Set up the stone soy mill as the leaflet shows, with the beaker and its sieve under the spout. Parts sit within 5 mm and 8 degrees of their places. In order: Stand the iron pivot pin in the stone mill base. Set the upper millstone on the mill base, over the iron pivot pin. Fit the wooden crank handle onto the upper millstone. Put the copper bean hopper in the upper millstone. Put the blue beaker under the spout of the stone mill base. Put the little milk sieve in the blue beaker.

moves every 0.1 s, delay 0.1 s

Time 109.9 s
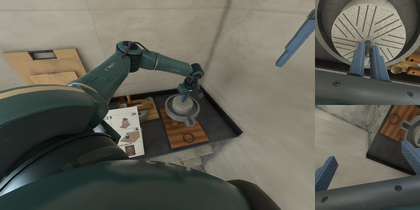C545 R572517293500600501423499564110e593476222 L539609375496598520403501477010e473531346 E539545

L500507500
hold
hold
L500501500499500500520
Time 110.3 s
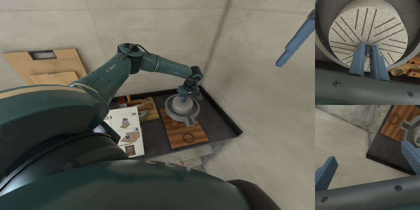C545 R572517293500600501423499564110e593476222 L539611375496598520403501477010e473532346 E539545

hold
hold
hold
hold
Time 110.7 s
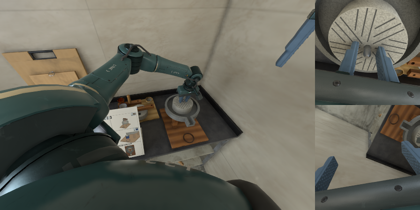C545 R572517293500600501423499564110e593476222 L539611375496598520403501477030e473532346 E539545

hold
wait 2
L500492500
L498485500500499500500
L486481502500492500500
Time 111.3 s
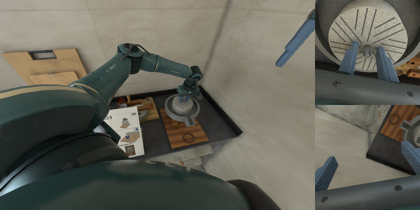C545 R572517293500600501423500564110e593476222 L539610375496598520403501477030e473532346 E539545

L470482504499485499505
L454491506497477499500
L444503507496471498511
L441511508496467498500
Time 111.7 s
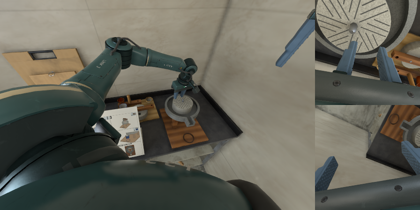C545 R572517293500600501423499564110e593476222 L528603376493598517410501457035e462528347 E539545

L443514507497466498507e458502497
L448515506497467497500
L449515507497467496505
L449517507498466496500
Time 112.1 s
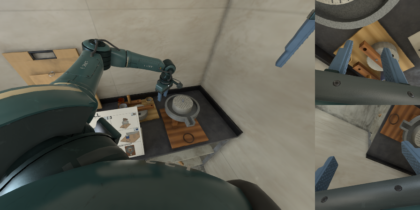C545 R572517293500600501423499564110e593476222 L503609379491599507442501418049e443530346 E539545

L450519507498467496500
L449522507499467496500
L450523507499468496500
L454524507500472497500
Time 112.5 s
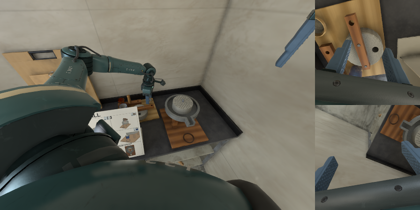C545 R572517293500600501423499564110e593476222 L480617382496600501490501401054e427534341 E539545

L462523507500478498500
L474520504500485498500
L486515502501491499500
L494509501501495500500
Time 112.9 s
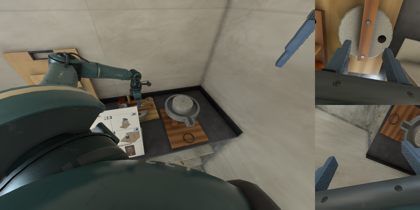C545 R572517293500600501423499564110e593476222 L464627385500600500524500403054e419537337 E539545

L498504501500498500500
L500502500
hold
hold
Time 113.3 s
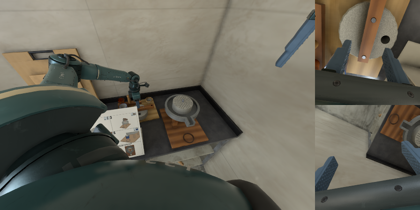C545 R572517293500600501423499564110e593476222 L462630385500600500529500404054e418538337 E539545

L500505500500500500497
L500510500
L501517500501500500495
L501521499501500499500
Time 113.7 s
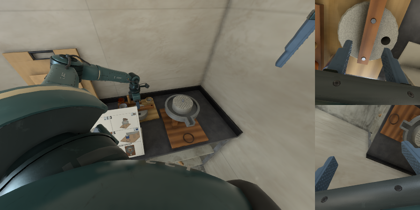C545 R572517293500600501423499564110e593476222 L462632385500600500529500404051e419538337 E539545

L501521499e510504505
L500518500e511504506
L501514501e507505503
L500511500
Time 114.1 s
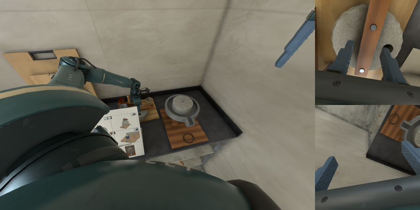C545 R572518293500600501423499564110e593476222 L462641385501600501529501404046e423541339 E539545

L500505500
hold
L500500500
L500500500500500500460
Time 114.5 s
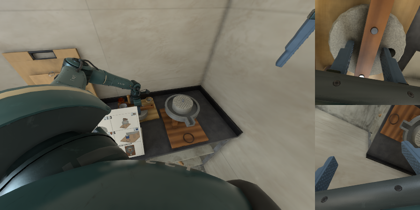C545 R572517293500600501423499564110e593476222 L462643385501600501529501404046e424542339 E539545

L500500500500500500460
L500500500500500500460
L500500500500500500466
hold
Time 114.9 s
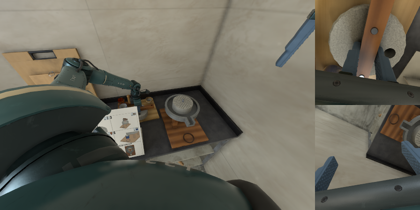C545 R572517293500600501423500564110e593476222 L462643385501600501529501404024e424542339 E539545

hold
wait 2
L500495500
L500489500
L502477500
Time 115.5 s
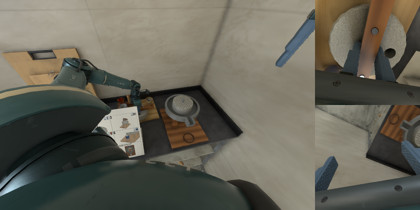C545 R572517293500600500423500564110e593476221 L462643384501600501529500404024e424542339 E539545

L506463501
L513453500501501499500
L518445499
L524445498
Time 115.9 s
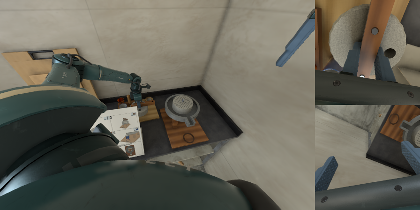C545 R572517293500600500423500564110e593476221 L465629384500600500528500404024e420538337 E539545

L529449497
L533455495500501500500
L537458495e516488508
L539461495500501499500e519487509
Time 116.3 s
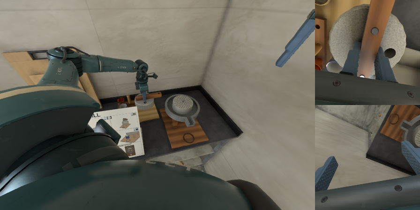C545 R572517293500600500423500564110e593476221 L477610383500600500527500404024e421533338 E539545

L541463494e523487510
L541465494501501499500e526487510
L542468494
L544470494
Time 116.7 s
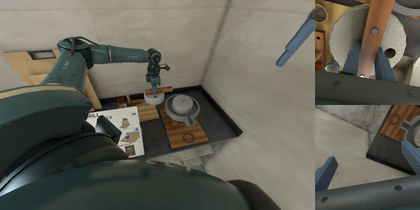C545 R572517293500600500423500564110e593476221 L495597381500600500526500403024e431527342 E539545

L545472493500501500500
L546475493
L548478493501501499500
L548482493501501499500
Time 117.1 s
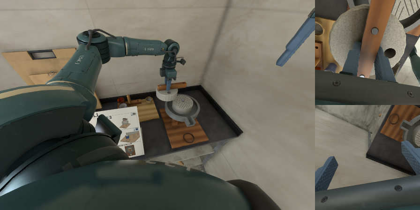C545 R572517293500600500423500564110e593476221 L515587378500600499525499403024e446523346 E539545

L547487493
L543495493500501500500
L535503494
L522508496
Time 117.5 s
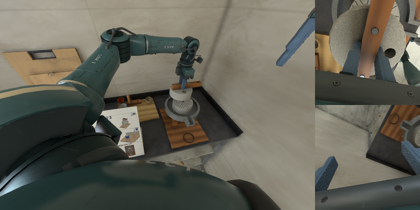C545 R572517293500600500423500564110e592476221 L535586375500600499524499403024e464522346 E539545

L510508498
L502504499
L499499500
hold
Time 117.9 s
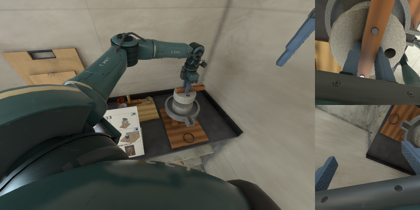C545 R572517293500600500423500564110e593476221 L539591375500600499524499403024e471525345 E539545

L500495499
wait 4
L499493498
hold
L499493498
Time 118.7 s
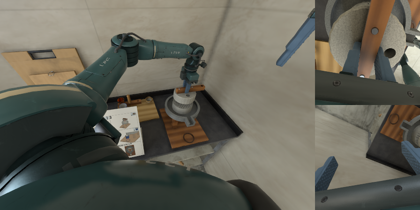C545 R572517293500600500423500564110e593476221 L539591375500600499524499403024e471525345 E539545

hold
hold
L501498499501501499500e499498500
L501503499501501498500e499500501
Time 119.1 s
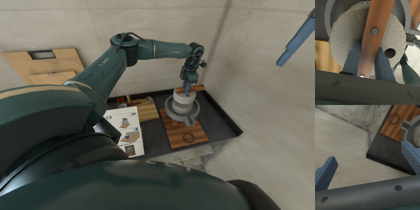C545 R572517293500600500423500564110e593476221 L539591375500600499524499403024e471525346 E539545

L501506499e501503501
L500506500e500503500
L501505500e501502500
L500505499e501501500
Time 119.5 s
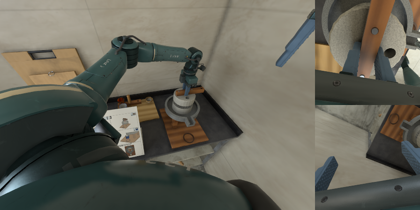C545 R572517293500600500423500564110e593476221 L539596375502600500523499403024e471527346 E539545

L500506498
L500505499
hold
L500496499
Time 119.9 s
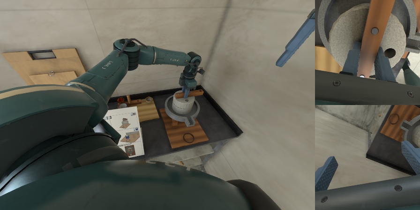C545 R572517293500600500423500564110e593476221 L540600375502600500523499403024e471529346 E539545

hold
hold
L500500499500500499522
hold
hold
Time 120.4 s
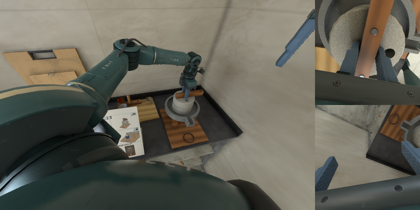C545 R572517293500600501423499564110e593476222 L540600375503600500523499403033e471529346 E539545

L499503500500500501500
hold
hold
L499500500
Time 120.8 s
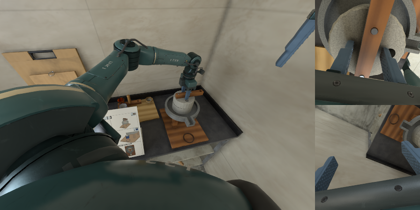C545 R572517293500600501423499564110e593476222 L540600375502600500523500403046e471529346 E539545

L499500500
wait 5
L501501501
hold
hold
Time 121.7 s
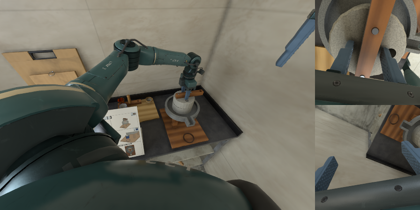C545 R572517293500600501423499564110e593476222 L540601375502600500523500403046e472529346 E539545

hold
L499493500
L498485500
L492475503500501501500
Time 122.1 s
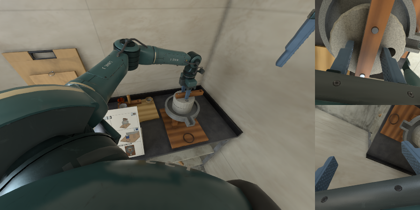C545 R572517293500600501423500564110e593476222 L540599375502600500523500403046e471529346 E539545

L482471507500503502500
L464479513499505503500
L449493518499507505500
L443505521499508506500
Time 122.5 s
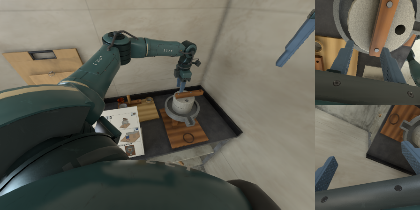C545 R572517293500600501423499564110e593476222 L528589379499600500518500402046e464524347 E539545

L443512521499508506503
L443517521499508506500
L443519521500508506500e472506498
L445521520500509506500e476504497
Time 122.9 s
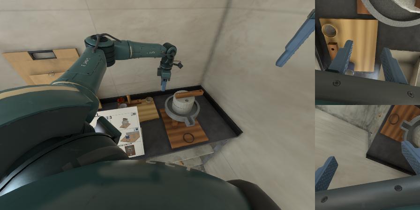C545 R572517293500600501423499564110e593476222 L503595388490599499505500400049e450526347 E539545

L447522520500509507500
L446523521501509507500
L446524521501509507500
L447526520501508506500
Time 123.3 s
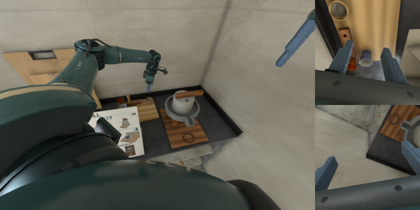C545 R572517293500600501423499564110e593476222 L479605397480598502491500400049e440529345 E539545

L449527520501508505500
L449528520501508505500
L451529519501508505500
L458527516502506505500
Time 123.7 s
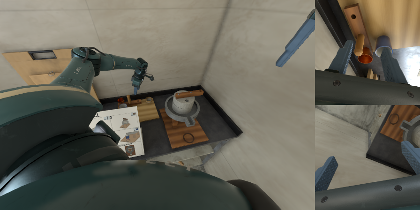C545 R572517293500600501423499564110e593476222 L456617406473596506479500402049e435535344 E539545

L466524513502505504500
L477518509501504502500
L487513506
L494508503
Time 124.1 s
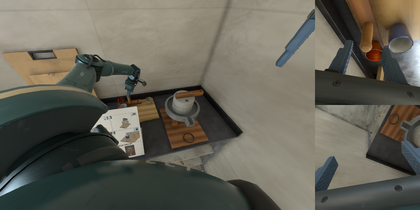C545 R572517293500600501423499564110e593476222 L443626411469594510472501404049e434540343 E539545

L498504501500500501500
hold
hold
hold
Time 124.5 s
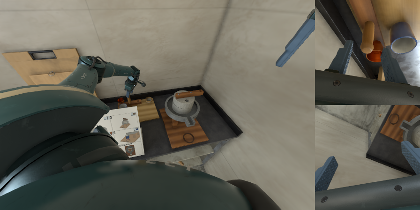C545 R572517293500600501423499564110e593476222 L442628411468594510472500404049e435542344 E539545

L498505500
L495512501501501500493
L493519502
L492522502
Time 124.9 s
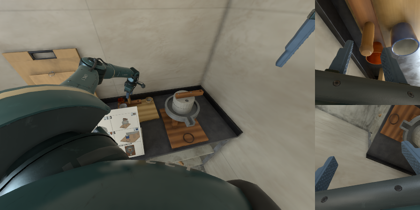C545 R572517293500600501423499564110e593476222 L440631411468594511471501404044e436543344 E539545

L493522502
L494519502
L495516502
L496512502
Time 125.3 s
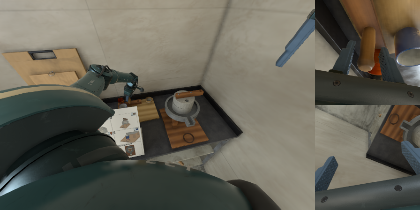C545 R572517293500600501423499564110e593476222 L437640412468594511472501404042e440550343 E539545

L499506501
hold
L500500500
L500500500500500500476
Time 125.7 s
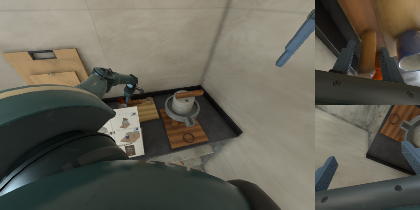C545 R572517293500600501423499564110e593476222 L436643413468594511471501404042e442553343 E539545

L500500500
hold
hold
hold
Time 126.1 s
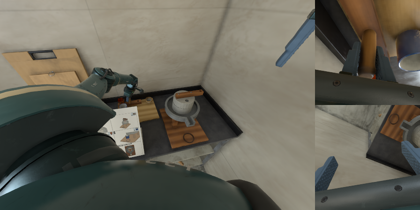C545 R572517293500600501423499564110e593476222 L436643413468594511471501404024e442553343 E539545

hold
L500500500500500500494
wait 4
L500493500
L500485500
L499475500
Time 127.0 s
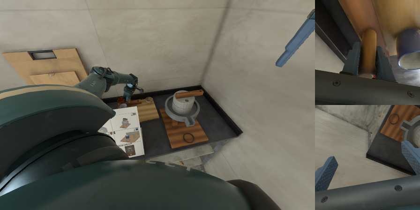C545 R572517293500600501423500564110e593476222 L436641413468594511471501404024e441552343 E539545

L502469500500501500500e485476501
L511463497500504500500e483470499
L522459495500507500500
L534460492500509500500
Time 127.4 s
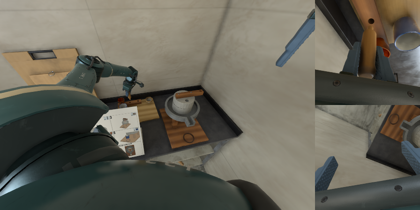C545 R572517293500600501423500564110e593476222 L440626412469594513467502406024e434541343 E539545

L543463490500510500500
L549466488500511500500
L551469488499512500500
L553472488499513501500
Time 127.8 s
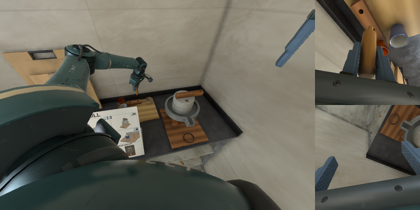C545 R572517293500600501423500564110e593476222 L459610407471594518452502412024e431532343 E539545

L553474488500513500500
L555474487500514500500
L554476487500514500500
L555478487500514500500
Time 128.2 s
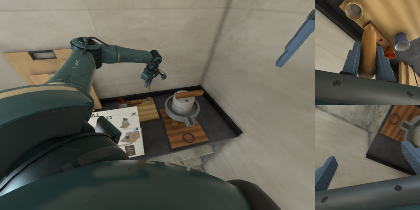C545 R572517293500600501423500564110e593476222 L483599402475594523435501424024e438528345 E539545

L557479487500514500500e533487504
L556480487500514500500
L556480486500514500500
L557481486500514499500
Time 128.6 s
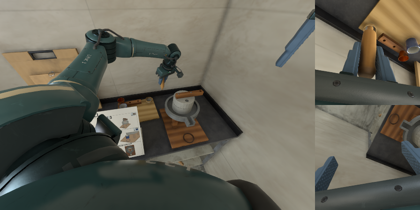C545 R572517293500600501423500564110e593476222 L508590396480594528420501440024e452523347 E539545

L557482487500514499500
L558483486500514500500
L557484486500513500500
L557486486500512500500
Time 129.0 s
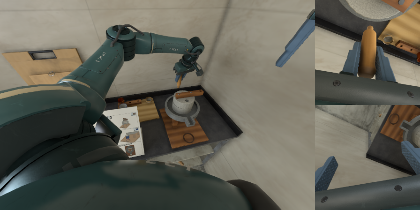C545 R572517293500600501423500564110e593476222 L533582390487594531409501458024e469520345 E539545

L557488486500511500500
L551491487500509500500
L543495489500508499500
L529500493500505499500
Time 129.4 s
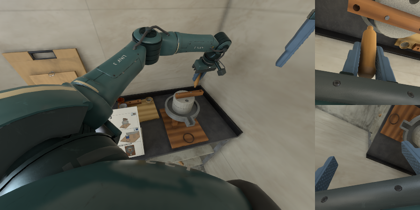C545 R572517293500600501423500564110e593476222 L557577385492594532404501472024e490520339 E539545

L518502496500503500500
L509503498
L504503499
hold
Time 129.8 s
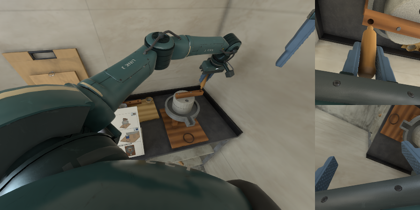C545 R572517293500600501423500564110e593476222 L564578383493594533403501476024e499522335 E539545

hold
hold
L499505501
L499509501
L500511500
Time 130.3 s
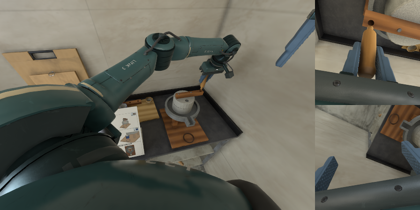C545 R572517293500600501423499564110e593476222 L564580383493594533403501476024e499523335 E539545

L500511500499501500500
L500512499
L500512500
L500512500
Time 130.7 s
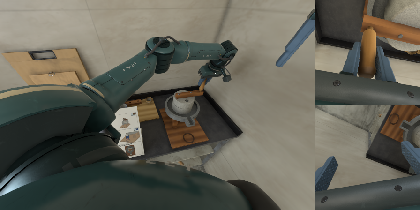C545 R572517293500600501423499564110e593476222 L564585383493595532403501477024e499525335 E539545

L501510500
L500506500
L500502500
hold
